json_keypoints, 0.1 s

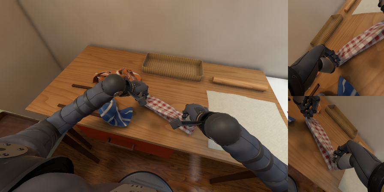R 391 -90 938, 3 1 -100, 98 20 3, 0, tips 17 47 120, 23 58 126, 4 54 123, -12 51 121, -27 53 109. L 462 123 924, 5 -2 -100, -91 40 -5, 0, tips 16 -47 121, 23 -57 125, 4 -54 124, -13 -51 122, -27 -52 109. Base. Head 15 52. Camera 123 19 1408, 60 16 -79, 26 -97 0
{"right": {"points": [387.9, -90.4, 1058.0, 381.6, -91.7, 937.8, 401.2, -87.7, 938.4], "thumb": [17.3, 47.1, 120.5], "index": [22.5, 57.9, 125.5], "middle": [3.8, 54.0, 123.5], "ring": [-12.2, 51.2, 121.4], "little": [-27.4, 53.1, 109.2]}, "left": {"points": [456.4, 125.4, 1044.0, 452.6, 126.7, 923.6, 470.9, 118.6, 924.6], "thumb": [16.3, -46.8, 121.1], "index": [23.1, -56.7, 125.5], "middle": [4.1, -53.8, 123.8], "ring": [-12.9, -50.8, 122.0], "little": [-27.3, -52.2, 109.4]}, "base": [0.0, 0.0, 0.000], "head": [0.261, 0.907]}

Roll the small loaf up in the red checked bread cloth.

{"right": {"points": [378.8, -87.7, 1043.9, 370.5, -89.6, 923.8, 390.1, -85.4, 924.1], "thumb": [18.6, 62.2, 113.1], "index": [19.6, 41.9, 119.3], "middle": [4.4, 50.7, 121.9], "ring": [-12.2, 51.1, 121.4], "little": [-27.3, 53.0, 109.2]}, "left": {"points": [447.9, 126.8, 1034.9, 444.0, 128.6, 914.5, 462.2, 120.4, 915.5], "thumb": [18.5, -64.5, 112.1], "index": [20.2, -41.8, 119.2], "middle": [4.8, -50.1, 121.5], "ring": [-12.9, -50.7, 122.0], "little": [-27.3, -52.1, 109.4]}, "base": [-0.1, 0.0, 0.000]}
